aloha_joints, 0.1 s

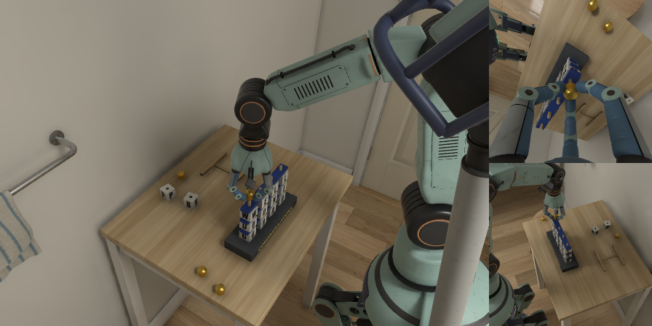R joints -16 -3 112 -3 60 25, 357 97 193, 0 0 -100, 99 -14 0, 20, tips 0 -17 147, 15 9 146, -16 9 146. Torso joints 152. Base. Camera 101 727 880, 30 -69 -66, -91 -42 3
[-0.276, -0.057, 1.960, -0.060, 1.048, 0.443, 0.14, 0.000, -0.017, 0.147, 0.015, 0.009, 0.146, -0.016, 0.009, 0.146, 0.152, 0.000, 0.000, 0.000]

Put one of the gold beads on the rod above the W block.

[-0.269, -0.045, 1.964, -0.052, 1.039, 0.433, 0.03, 0.000, -0.013, 0.145, 0.010, 0.005, 0.144, -0.011, 0.007, 0.144, 0.152, 0.000, 0.000, 0.000]
